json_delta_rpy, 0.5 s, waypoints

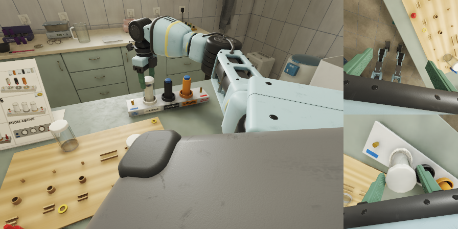R 453 -661 138, -1 0 -100, -9 -100 0, 64. L 431 -34 318, 0 0 -100, 0 -100 0, 110. Base. Head -70 40. Camera 130 -80 501, 26 -72 -64, -94 -34 0

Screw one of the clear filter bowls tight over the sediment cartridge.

{"right": {"position": {"x": -0.2, "y": 0.0, "z": -1.2}, "rotation": {"roll": 0.6, "pitch": -0.1, "yaw": 63.1}}, "left": {"position": {"x": -0.4, "y": 0.4, "z": 0.2}}, "base": {"forward": -0.2, "left": 0.5, "turn_left": 0.0}, "head": {"pan": 0.1, "tilt": 0.0}}
